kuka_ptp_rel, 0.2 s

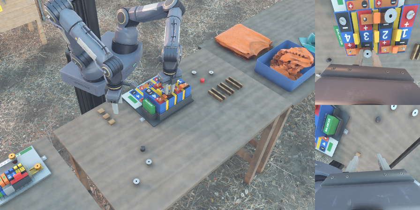R joints 11 7 -8 108 -21 59 -29, 370 -366 216, 1 0 -100, 34 -94 0, 57. L joints -14 67 44 69 -57 79 -145, 493 -105 153, 0 0 -100, 50 87 0, 24. Torso joints 584. Base. Camera 992 -1107 1213, -34 60 -72, 87 49 0

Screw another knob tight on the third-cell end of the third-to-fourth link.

L: PTP_REL {A1 0.00, A2 0.07, A3 0.06, A4 -0.10, A5 -0.04, A6 0.12, A7 -1.17}
L: GRIP(39.3)
